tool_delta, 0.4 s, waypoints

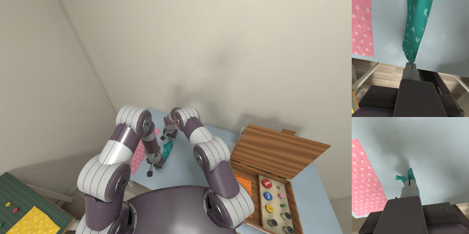R -34 775 493, 1 100 -1, 93 -1 -37, 2. L -115 772 286, 0 100 -1, 93 0 -36, 2. Base. Camera 936, 0 73 69, 100 0 0

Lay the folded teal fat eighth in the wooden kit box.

R500502500501500500504 L500501500500502500504 B463434500
